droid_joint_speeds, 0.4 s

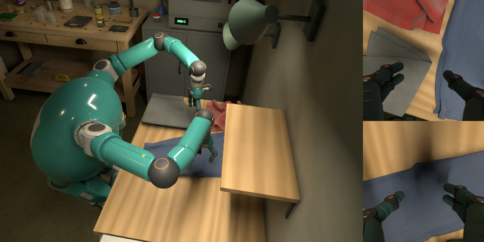R joints 113 76 -74 108 99 -89 -101, 502 -220 878, 1 0 -100, -94 34 -1, 71, tips 0 -45 146, 12 44 147, -12 43 147. L joints 134 52 -89 92 -70 85 -18, 524 59 928, 0 -2 -100, 9 -100 1, 71, tips 0 45 146, 12 -44 147, -12 -44 147. Torso joints 357. Base. Camera 285 -972 1783, 12 74 -66, 99 -14 3

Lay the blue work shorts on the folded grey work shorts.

[-0.10, 0.17, 0.03, 0.11, -0.02, 0.05, -0.36, 0.43, 0.000, 0.000, 0.000, 0.000, 0.000, 0.000, 0.000, 0.000, 0.000, -0.02, -0.09, 0.00, -0.27, 0.00, 0.05, -0.15, 0.43, 0.000, 0.000, 0.000, 0.000, 0.000, 0.000, 0.000, 0.000, 0.000, -0.001, 0.000, 0.000, 0.000]
